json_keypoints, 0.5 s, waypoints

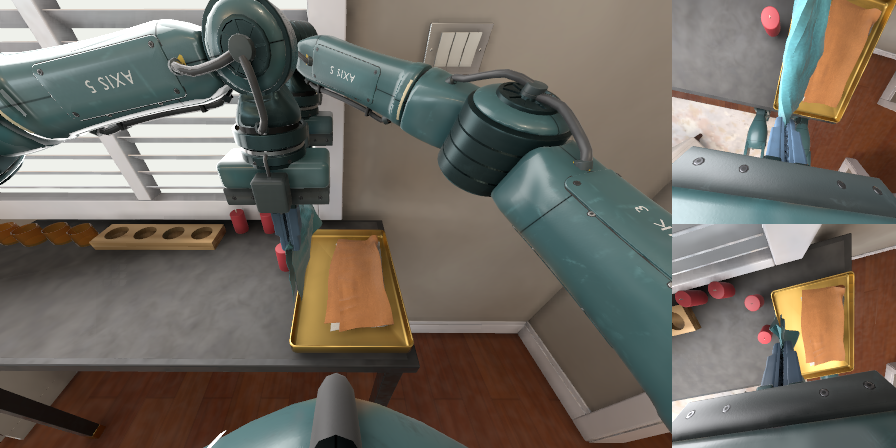R 534 60 228, 1 0 -100, 0 -100 0, 2. L 345 62 228, 1 -1 -100, 0 -100 1, 2. Base. Head 0 38. Camera 116 0 436, 79 0 -62, 0 -100 0
{"right": {"points": [532.6, 60.9, 347.7, 533.9, 71.6, 227.7, 533.8, 49.3, 227.7]}, "left": {"points": [343.8, 62.6, 347.7, 345.2, 50.6, 227.8, 345.2, 72.7, 227.7]}, "base": [0.0, 0.0, 0.000], "head": [0.000, 0.664]}

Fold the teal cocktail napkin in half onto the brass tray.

{"right": {"points": [532.6, 61.2, 347.7, 533.9, 70.7, 227.7, 533.8, 50.7, 227.8]}, "left": {"points": [343.8, 62.9, 347.7, 345.2, 50.9, 227.8, 345.2, 73.0, 227.6]}, "base": [0.0, -4.1, 0.002], "head": [-0.003, 0.665]}
